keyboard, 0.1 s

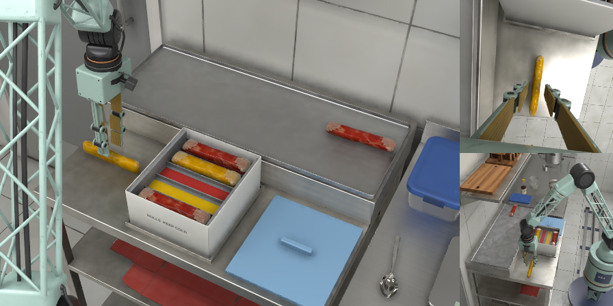R -318 1138 1235, -5 99 -10, -48 -11 -87, 44. Base. Camera 1209, 0 69 72, 100 0 0

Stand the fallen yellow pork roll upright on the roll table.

> f2
